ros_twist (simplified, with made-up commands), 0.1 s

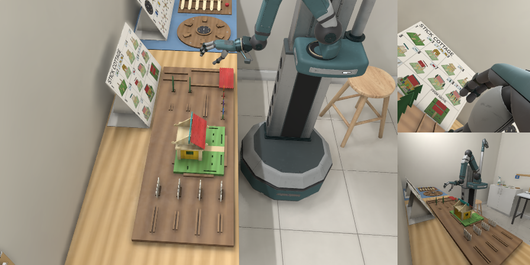R 79 -507 172, 1 -64 -77, 1 -77 64, 61, tips 15 9 125, 21 85 125, 4 85 125. Base. Camera 1455 -474 1258, -65 -4 -76, -6 100 1

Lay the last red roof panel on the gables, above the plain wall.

twist: {linear: {x: 0.000, y: 0.000, z: 0.000}, angular: {x: 0.00, y: 0.00, z: 0.00}}
gripper: {position: 0.061}
thumb: {thumb_x: 0.000, thumb_y: 0.000, thumb_z: 0.000}
index: {index_x: 0.000, index_y: 0.000, index_z: 0.000}
middle: {middle_x: 0.000, middle_y: 0.000, middle_z: 0.000}
cmd_vel: {linear: {x: -0.081, y: 0.000}, angular: {z: 0.00}}
